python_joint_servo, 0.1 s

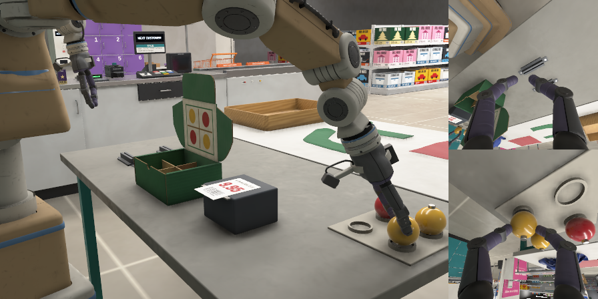R joints 91 59 -122 66 -44 -10 56, 474 -621 55, 32 -32 -89, 70 71 0, 38, tips 0 -27 146, 0 28 147. L joints 121 51 -113 128 -71 9 36, 350 280 201, 13 -11 -98, 65 76 0, 18, tips 0 17 146, 0 -17 147. Torso joints 526. Base. Camera -194 -915 358, 65 72 -24, 74 -67 -3
right.servo_j([1.581, 1.025, -2.133, 1.146, -0.772, -0.169, 0.970])
right.gripper.move(0.038)
right.move_thumb(0.000, -0.027, 0.146)
right.move_index(0.000, 0.028, 0.147)
left.servo_j([2.104, 0.884, -1.977, 2.228, -1.234, 0.149, 0.629])
left.gripper.move(0.018)
left.move_thumb(0.000, 0.017, 0.146)
left.move_index(0.000, -0.017, 0.147)
torso.move(0.526)
base.move(0.000, 0.000, 0.000)

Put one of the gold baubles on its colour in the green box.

right.servo_j([1.672, 1.067, -2.112, 1.227, -0.871, -0.199, 0.971])
right.gripper.move(0.024)
right.move_thumb(0.000, -0.020, 0.144)
right.move_index(0.000, 0.019, 0.144)
left.servo_j([2.104, 0.885, -1.977, 2.228, -1.234, 0.149, 0.630])
left.move_thumb(0.000, 0.018, 0.146)
base.move(0.000, 0.000, 0.001)
